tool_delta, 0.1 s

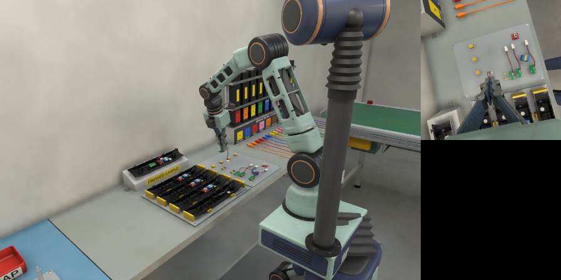R 41 531 1250, 18 96 21, 74 1 -67, 0. Base. Camera 1448, -1 37 93, 100 3 0

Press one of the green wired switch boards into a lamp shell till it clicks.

R477484469500502498500 B500500500
